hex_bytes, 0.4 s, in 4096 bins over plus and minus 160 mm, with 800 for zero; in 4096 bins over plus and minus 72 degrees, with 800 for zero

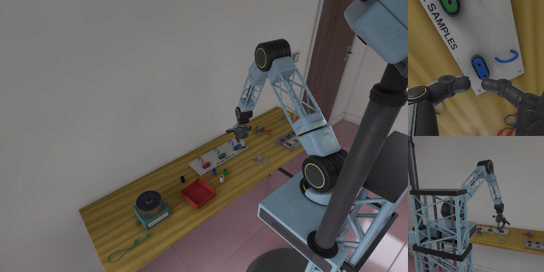R 188 992 1263, -4 98 17, -19 -17 97, 17, tips 0 -21 158, 30 125 157, 0 19 160, -30 124 157. Base. Camera 1051, -3 59 81, 100 5 0

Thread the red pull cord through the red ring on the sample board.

363A0185F80E7CF8FDE36800800800800800800800800800800800800800800800
